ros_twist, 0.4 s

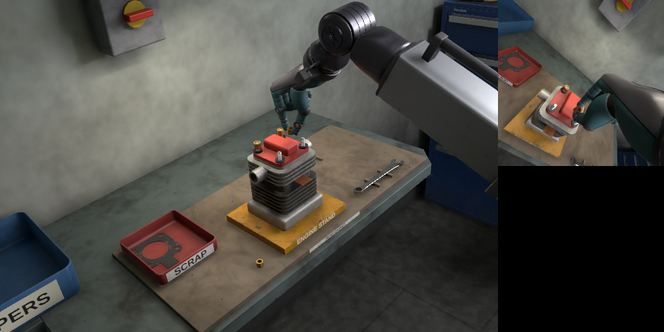R 730 207 232, 3 0 -100, 97 23 3, 0, tips 15 39 122, 16 62 122, 7 32 72, -8 29 66, -17 31 58. Base. Camera 30 644 658, 77 -37 -52, -49 -86 -11

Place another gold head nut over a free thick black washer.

twist: {linear: {x: -0.030, y: 0.078, z: -0.035}, angular: {x: 0.00, y: 0.00, z: 0.00}}
gripper: {position: 0.000}
thumb: {thumb_x: 0.000, thumb_y: 0.000, thumb_z: 0.000}
index: {index_x: 0.000, index_y: 0.000, index_z: 0.000}
middle: {middle_x: 0.000, middle_y: 0.000, middle_z: 0.000}
ring: {ring_x: 0.000, ring_y: 0.000, ring_z: 0.000}
little: {little_x: 0.000, little_y: 0.000, little_z: 0.000}
cmd_vel: {linear: {x: 0.000, y: 0.000}, angular: {z: 0.000}}
